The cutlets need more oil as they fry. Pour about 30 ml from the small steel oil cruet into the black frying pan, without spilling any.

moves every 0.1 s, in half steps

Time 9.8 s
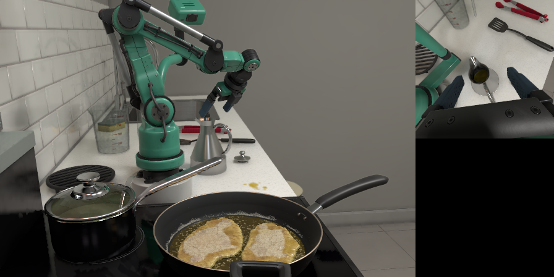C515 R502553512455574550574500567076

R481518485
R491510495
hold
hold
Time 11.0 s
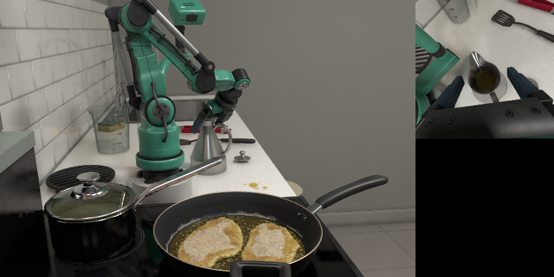C515 R497564514455574550574500567076

R490520510
R493512508
hold
R499502502
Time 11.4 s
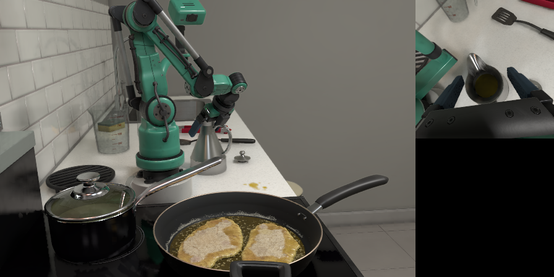C515 R496566515455574550574500567076

hold
R500500500500500500460
R500500500500500500460
R500500500500500500460
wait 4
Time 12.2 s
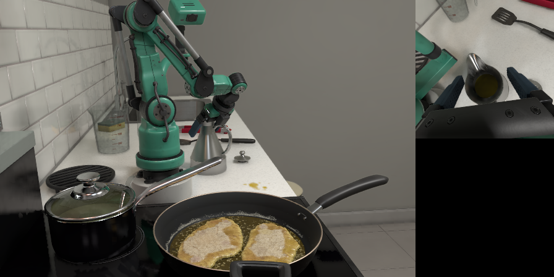C515 R496567515455574550574500567066

R500500500500500500460
R500500500500500500460
R500500500500500500490
R500500500500500500490
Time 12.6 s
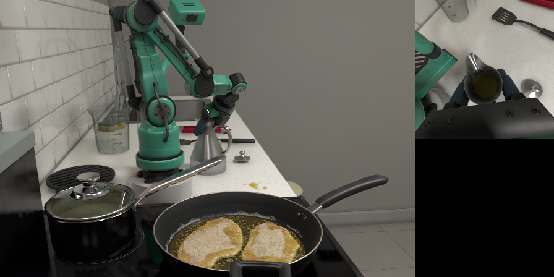C515 R496567515455574550574500567043

R500500500500500500490
hold
hold
hold
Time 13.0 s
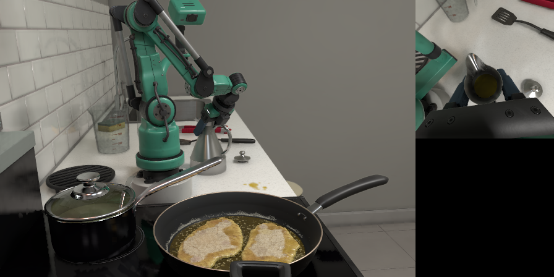C515 R496567515455574550574500567043

hold
R501492498
R500482496
R503468490
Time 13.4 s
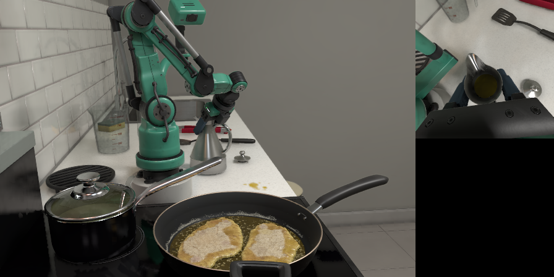C515 R496565515455575549574500567043

R508454482499502497500
R517442461496502491500
R521442441492502486500
R528452420488502480500
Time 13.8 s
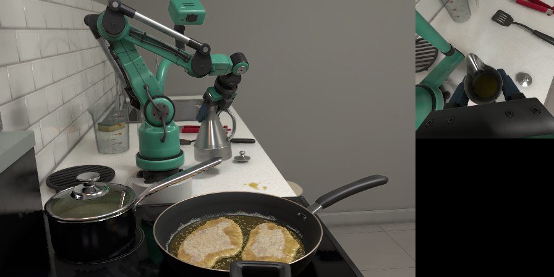C515 R499555507460579547575498566043

R534464405484502475500
R537476395480502471500
R540488390478502470500
R541496388478500470500
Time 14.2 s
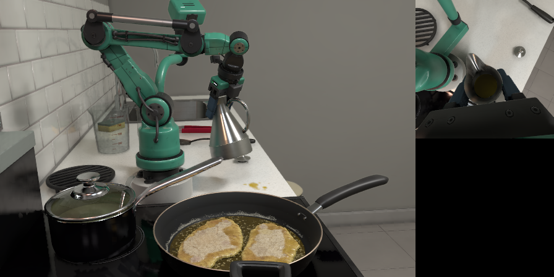C515 R506549486478590537575492565043

R543500389478500470500
R541502388477502467500
R541502388477502467500
R537498386476502469500
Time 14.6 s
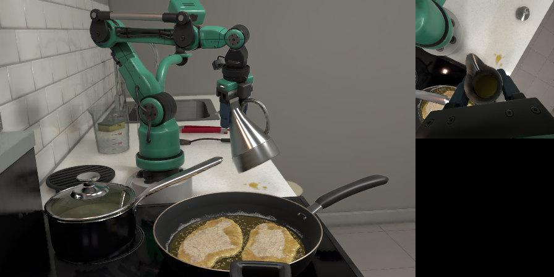C515 R514550463500597523573485566043

R536494385476504469500
R532490383476504469500
R528488383476504469500
R522490384478504470500
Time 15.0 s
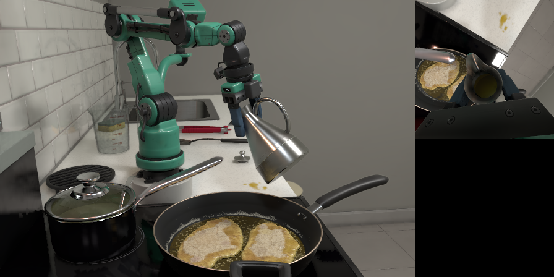C515 R520548440521598507571480567043

R523496383478504470500
R524506385480504471500
R523516387480502473500
R522524393484502475500
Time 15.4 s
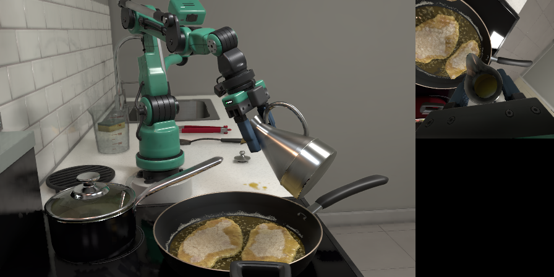C515 R525549417540591493568475569043

R522528405486502479500
R519526424489500483500
R514522441492500486500
R511516458494500490500
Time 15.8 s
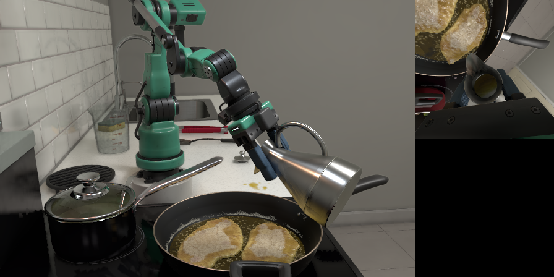C515 R529555400550585487565472570043

R506508476
R504502489497500496500
hold
hold
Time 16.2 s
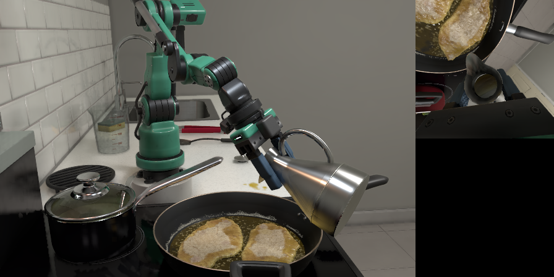C515 R529556397552584486565472571043

R500498500497500496500
hold
hold
hold
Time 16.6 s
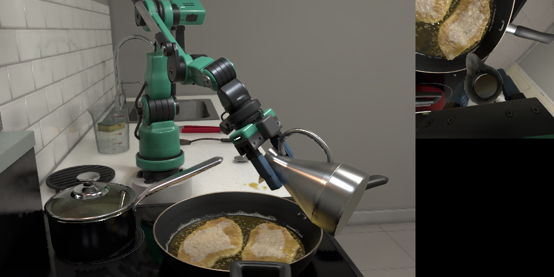C515 R529556397553584485565472571043

hold
hold
hold
hold
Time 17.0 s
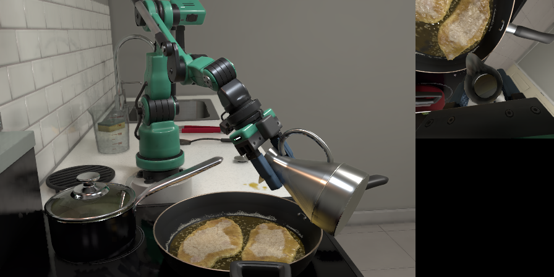C515 R529556397553584485565472571043

hold
R500504500495500493500
R497510501489500487500
R496518503484500480500
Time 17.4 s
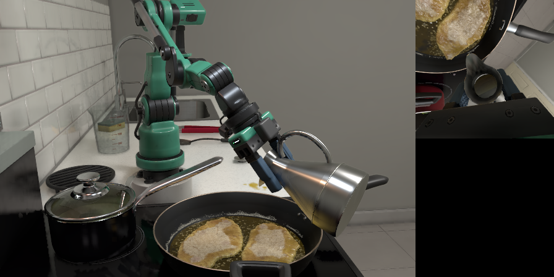C515 R529557397556581483564471572043

R496522503483500477500
R495522504483500477500
R494518503484500480500
R496510503488500484500
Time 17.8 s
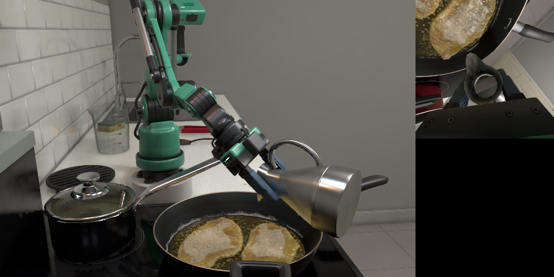C515 R528562398568569474559471575043

R497504501492502489500
hold
hold
hold
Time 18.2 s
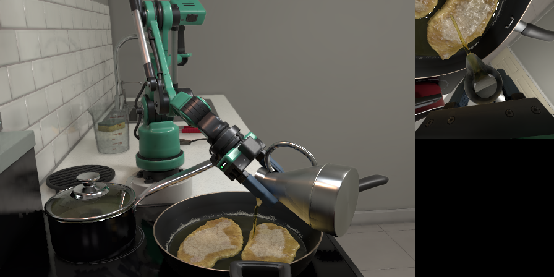C515 R528563398570565471559470575043

hold
hold
hold
hold
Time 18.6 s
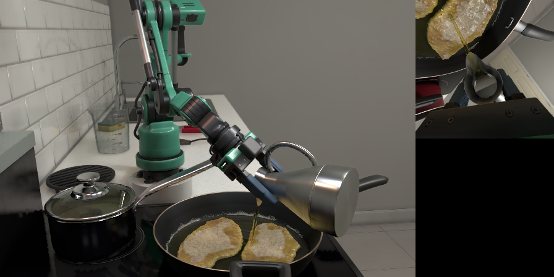C515 R528563398570565471559470575043

hold
hold
hold
hold
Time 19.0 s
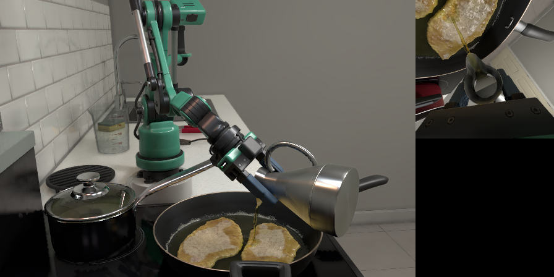C515 R528563398570565471559470575043

hold
hold
hold
hold
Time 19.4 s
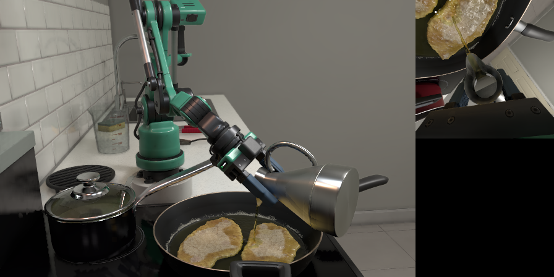C515 R528563398570565471559470575043

hold
hold
hold
hold
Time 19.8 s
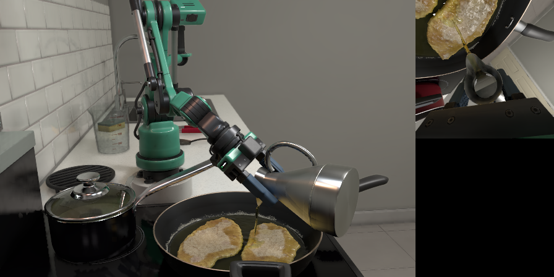C515 R528563398570565471559470575043

hold
hold
R503494499503498504500
R504488497508498511500
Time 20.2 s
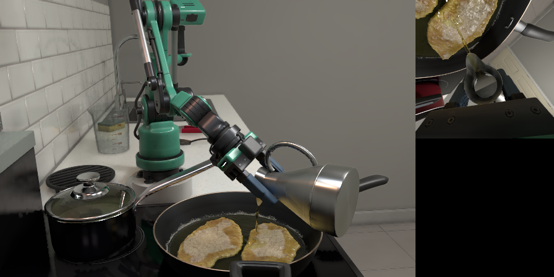C515 R528563398569567472559470575043

R504480497512500516500
R504476497514502519500
R504474497514500519500
R503476499514500517500
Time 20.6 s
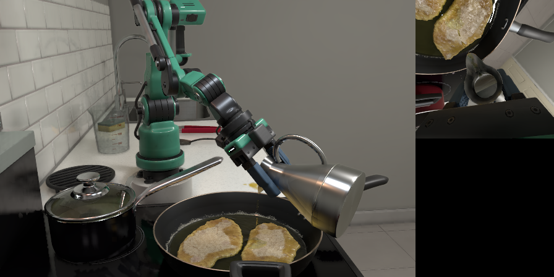C515 R529558397559578480563471572043

R503480499509500512500
R501488498505500507500
R501494498
R500496500500500500500
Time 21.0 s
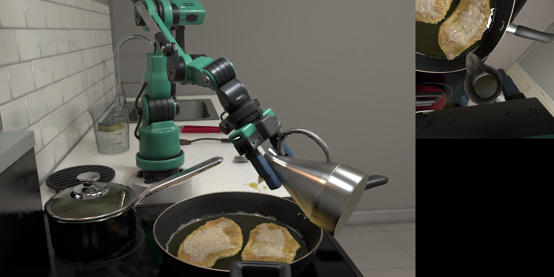C515 R529556397553584485565472571043

hold
R500498500
hold
hold
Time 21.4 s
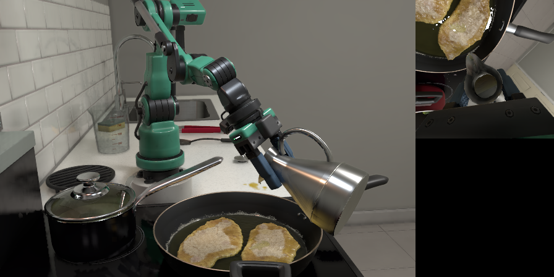C515 R529556397552584485565472571043

hold
hold
hold
hold
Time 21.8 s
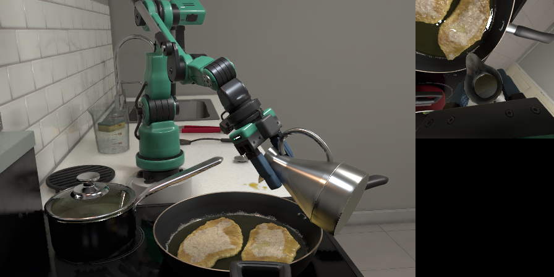C515 R529556397552584485565472571043

hold
hold
hold
hold
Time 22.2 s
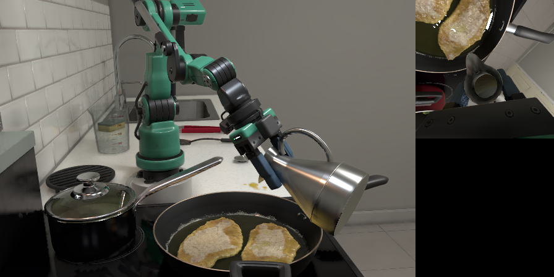C515 R529556397552584485565472571043

hold
hold
hold
hold
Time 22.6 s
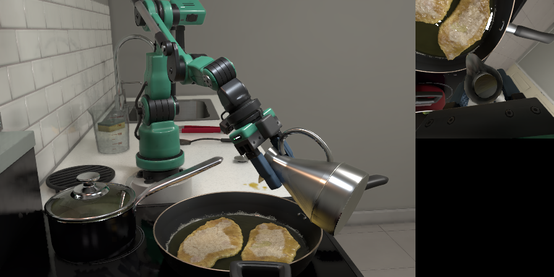C515 R529556397552584485565472571043

hold
hold
hold
hold
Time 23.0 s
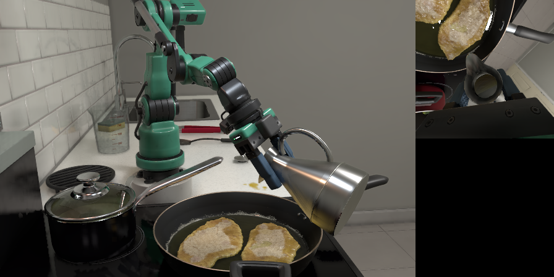C515 R529556397552584485565472571043

hold
hold
hold
hold
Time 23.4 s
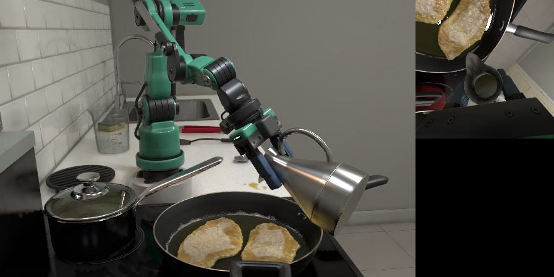C515 R529556397552584485565472571043

hold
hold
hold
hold
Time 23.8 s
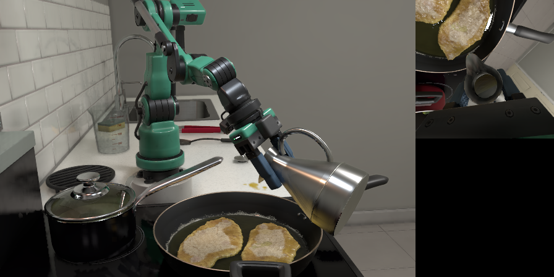C515 R529556397552584485565472571043

hold
hold
hold
hold
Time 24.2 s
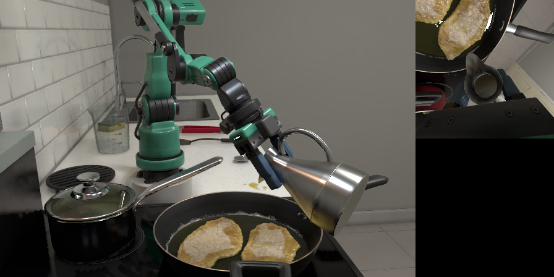C515 R529556397552584485565472571043

hold
hold
hold
hold
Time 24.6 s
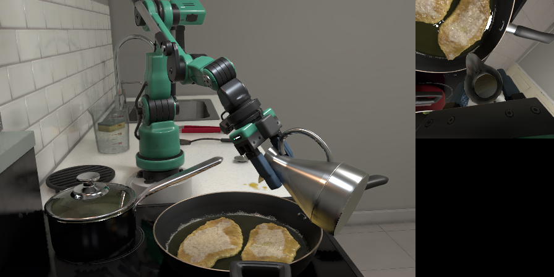C515 R529556397552584485565472571043

hold
hold
hold
hold
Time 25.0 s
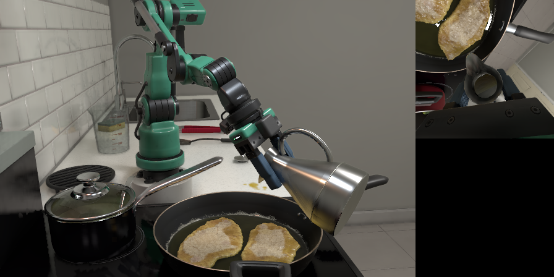C515 R529556397552584485565472571043

hold
hold
hold
hold
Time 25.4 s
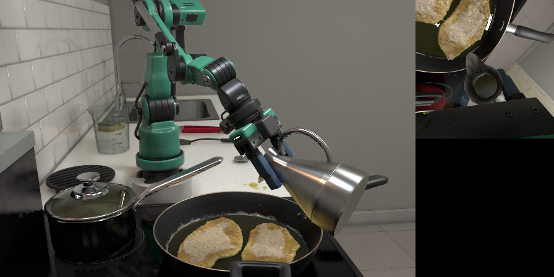C515 R529556397552584485565472571043

hold
R498494508500500500500
R496490520501500503500
R490482538503500506500
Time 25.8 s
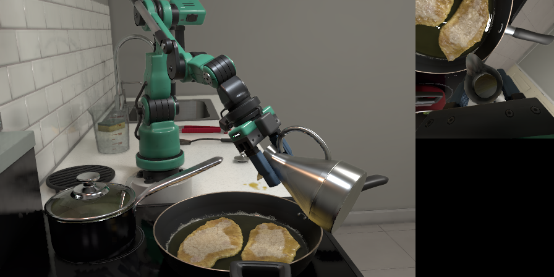C515 R529555399551585485566472570043

R487474557506500510500
R482470579508498514500
R480468599511498517500
R479474609515498522500
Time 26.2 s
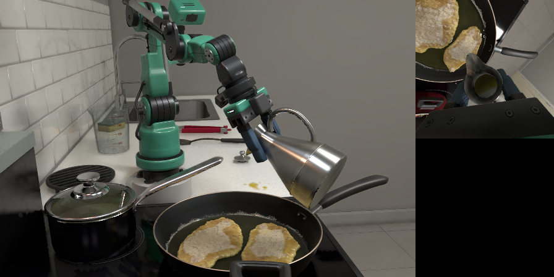C515 R525550414542590491568475569043

R477482617518498526500
R478494620519496528500
R480504619520496529500
R477510622522496530500
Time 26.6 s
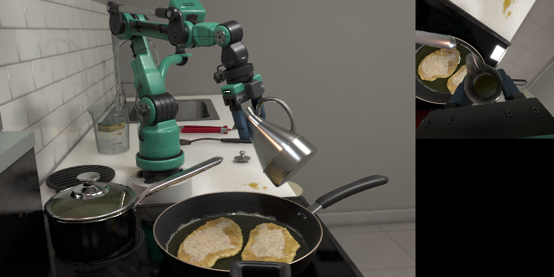C515 R521548439522597505571480567043

R472508622522496530500
R467504619524496531500
R463500621524496531500
R461498618524496531500
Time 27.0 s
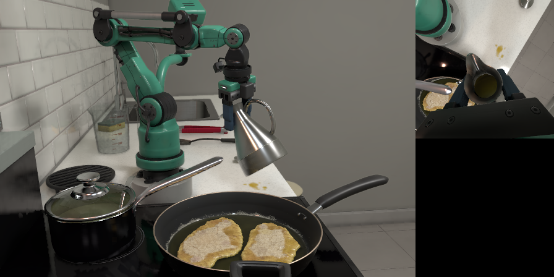C515 R514550464499598522573486566043

R458496618524498531500
R459496617524498531500
R458498618523498533500
R460506615521498532500
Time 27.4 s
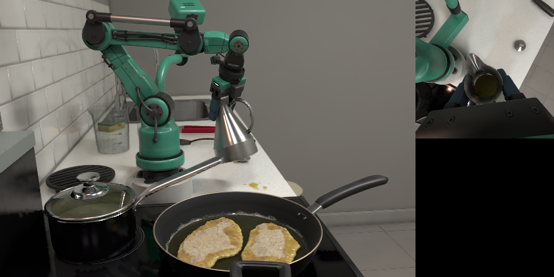C515 R505550488477590537575492566043

R461516613519498531500
R466528600518498526500
R469540586515498522500
R479544559510500515500
